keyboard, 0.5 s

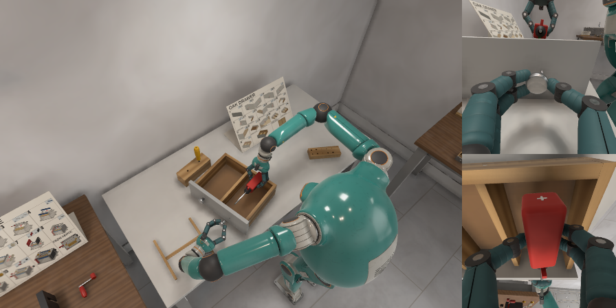R 99 1263 775, -22 95 -23, 78 3 -62, 34, tips 0 -22 142, 12 30 148, -12 30 148. L -67 1329 570, 63 4 78, 78 2 -63, 20, tips 0 18 144, 12 -19 146, -12 -19 146. Base. Camera 1403, -1 80 60, 100 2 0

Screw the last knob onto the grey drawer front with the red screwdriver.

R> f2 s5 l1 x15 L> d2 f4 s3 l1 x15
